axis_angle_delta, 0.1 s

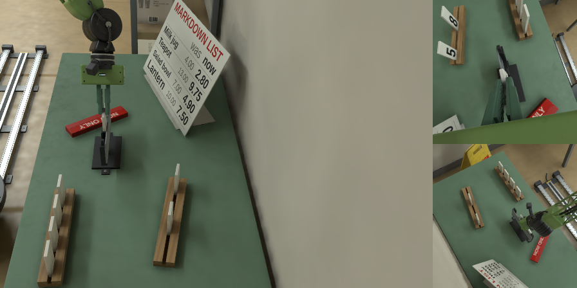R 832 39 144, 27 -46 -85, -86 -51 0, 7. Base. Camera 1453 -787 937, -25 72 -65, 91 40 9

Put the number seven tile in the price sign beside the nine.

position: 0.0 0.0 -2.5; rotation: 0.26 -0.63 0.74 0.1; gripper: 0.0
base: 0.0 0.0 0.0
